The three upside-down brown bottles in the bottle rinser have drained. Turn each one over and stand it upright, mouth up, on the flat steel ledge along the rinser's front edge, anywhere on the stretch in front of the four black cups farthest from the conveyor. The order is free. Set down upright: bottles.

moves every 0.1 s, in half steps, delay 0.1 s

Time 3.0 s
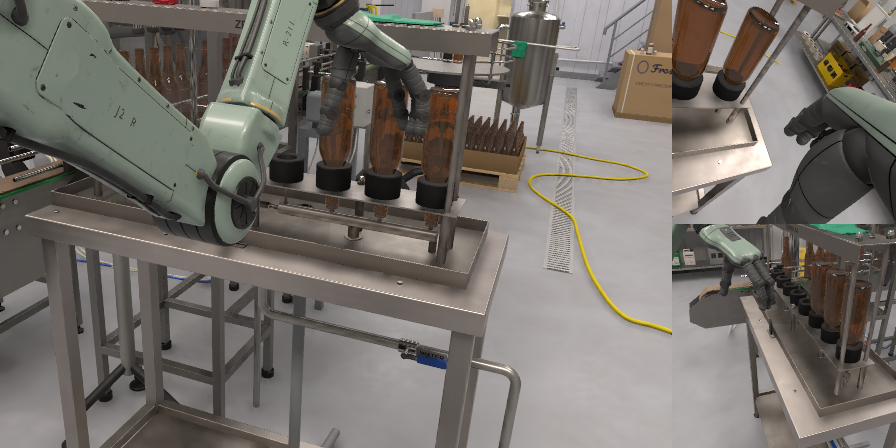C521 R514547482500600500591500542115t519487648i527625649m505626650r484626645e467555413

hold
R500504500
R500512500e500512500
R500522500e501524502
R500534500e501536502
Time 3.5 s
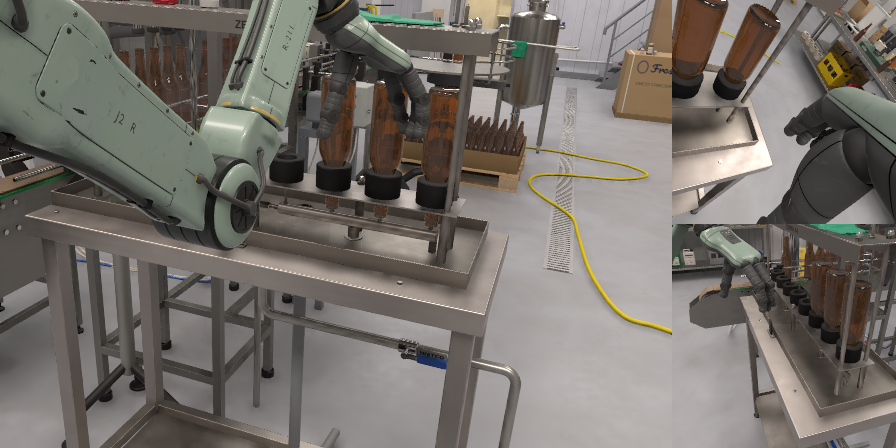C521 R514550482500600500591500542115t519487648i527625649m505626650r484626645e467556413

R500542500e500542500
R500552500e499548496
R500550500e499546496
R499542498e499542498
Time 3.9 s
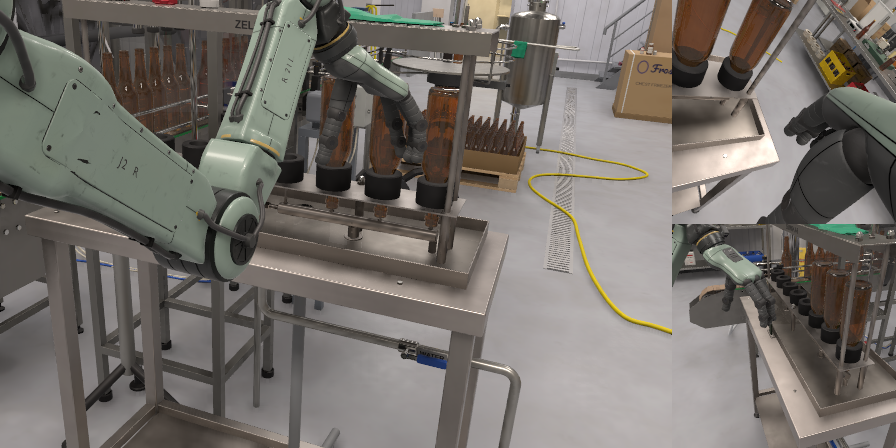C521 R514560482500600500591500542115t519487648i527625649m505626650r484626645e467566413

R500538500e500540500
R500540500e500540500
R500542500e500540500
R500538500e500540500
